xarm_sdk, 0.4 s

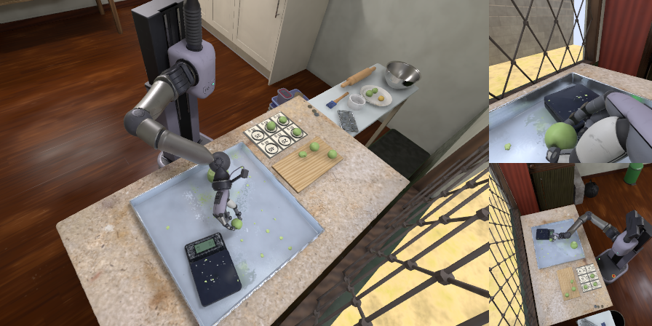R 581 -481 101, 74 -2 -67, -2 -100 1, 16, tips 12 19 104, 13 58 105, 6 37 60, -8 34 53. Base. Camera 701 -772 863, -24 54 -81, 85 52 10
arm.set_servo_cartesian([580.7, -481.4, 100.7, 179.1, -48.0, -0.5])
arm.set_gripper_position(169)
arm.move_thumb(12.1, 18.8, 104.4)
arm.move_index(13.2, 57.9, 104.9)
arm.move_middle(5.6, 36.9, 59.8)
arm.move_ring(-8.4, 33.7, 53.1)
base.move(0.0, 0.0, 0.0)

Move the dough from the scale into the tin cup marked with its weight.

arm.set_servo_cartesian([566.9, -365.0, 101.5, 178.7, -47.1, 11.5])
arm.set_gripper_position(140)
arm.move_thumb(12.3, 20.6, 104.1)
arm.move_index(13.4, 55.7, 104.5)
arm.move_middle(5.5, 36.9, 59.7)
arm.move_ring(-8.4, 33.7, 53.6)
